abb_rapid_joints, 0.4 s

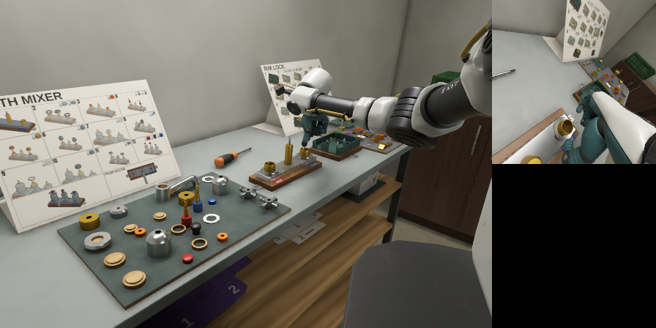R joints 17 60 59 26 -70 67, 357 -777 80, 5 3 -100, 5 -100 -3, 36, tips 15 12 112, 15 82 113, 6 44 74, -10 40 65, -21 39 59. Torso joints 352. Base. Camera 165 221 434, 34 -85 -39, -93 -37 2
MoveAbsJ [17.5,60.2,58.6,25.7,-70.2,67.3], vmax, fine, tool0;
g_MoveTo 35.8;
Set_thumb [15.1,11.9,111.6];
Set_index [14.8,81.9,112.8];
Set_middle [6.1,43.5,73.8];
Set_ring [-9.7,40.0,65.4];
Set_little [-21.2,39.2,58.9];
Set_torso [352.1];
Set_base [0.0,0.0,0.0];

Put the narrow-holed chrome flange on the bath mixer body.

MoveAbsJ [16.3,66.5,64.9,31.7,-76.3,68.2], vmax, fine, tool0;
g_MoveTo 36.0;
Set_thumb [15.7,12.0,111.4];
Set_index [14.8,81.9,112.7];
Set_middle [6.1,43.4,73.9];
Set_ring [-9.8,40.0,65.6];
Set_little [-21.0,39.2,58.9];
Set_base [0.0,0.1,0.0];
